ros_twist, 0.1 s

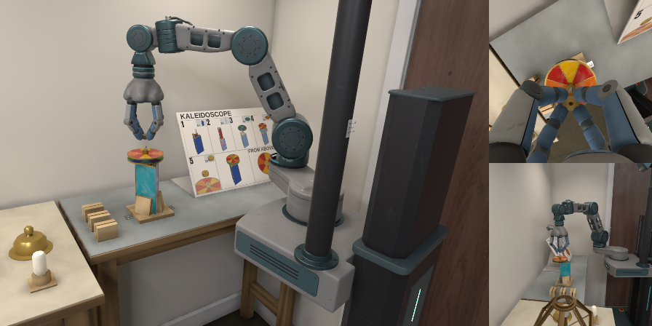R 530 200 243, 0 0 -100, -98 -18 0, 18, tips 0 -18 156, 19 0 156, 0 19 156, -18 0 156. Base. Camera -386 740 518, 65 -69 -32, -71 -70 7

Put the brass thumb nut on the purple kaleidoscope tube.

twist: {linear: {x: -0.004, y: -0.002, z: -0.017}, angular: {x: 0.00, y: 0.00, z: 0.00}}
gripper: {position: 0.004}
thumb: {thumb_x: 0.000, thumb_y: 0.000, thumb_z: 0.000}
index: {index_x: 0.000, index_y: 0.000, index_z: 0.000}
middle: {middle_x: 0.000, middle_y: 0.000, middle_z: 0.000}
ring: {ring_x: 0.000, ring_y: 0.000, ring_z: 0.000}
cmd_vel: {linear: {x: 0.000, y: 0.000}, angular: {z: 0.00}}
